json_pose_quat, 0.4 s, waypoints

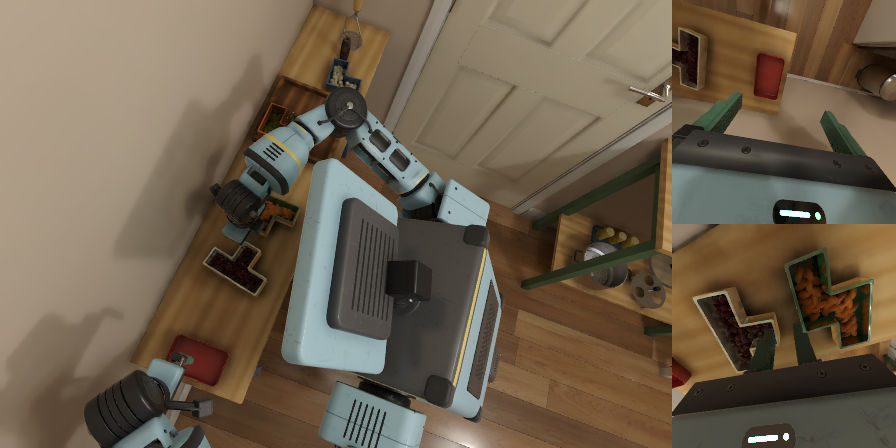R 506 -64 86, 0 0 -100, -14 -99 0, 26. L 469 313 274, 0 0 -100, 0 100 0, 110. Base. Camera 297 182 1063, 1 -34 -94, -93 -34 12
{"right": {"position": [0.506, -0.064, 0.086], "rotation": [0.000, 0.997, -0.071, 0.000], "gripper": 0.026}, "left": {"position": [0.469, 0.313, 0.274], "rotation": [0.000, 0.000, -1.000, -0.001], "gripper": 0.110}, "base": [0.000, 0.000, 0.000]}

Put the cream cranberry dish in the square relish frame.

{"right": {"position": [0.511, 0.063, 0.085], "rotation": [-0.004, 0.996, -0.091, 0.001]}, "left": {"rotation": [0.000, 0.000, -1.000, 0.000]}}
